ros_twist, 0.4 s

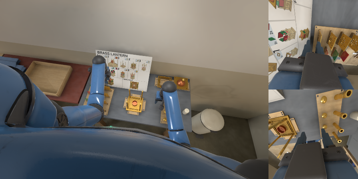R 428 -84 134, 1 1 -100, 9 -100 -1, 55. L 499 343 129, 0 -1 -100, -100 0 0, 22. Base. Camera 91 16 932, 43 12 -89, 26 -97 0

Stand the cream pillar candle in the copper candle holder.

right_twist: {linear: {x: 0.023, y: -0.231, z: -0.022}, angular: {x: 0.00, y: 0.00, z: 0.00}}
right_gripper: {position: 0.055}
left_twist: {linear: {x: 0.000, y: 0.000, z: 0.000}, angular: {x: 0.00, y: 0.00, z: 0.00}}
left_gripper: {position: 0.022}
cmd_vel: {linear: {x: 0.000, y: 0.000}, angular: {z: 0.000}}
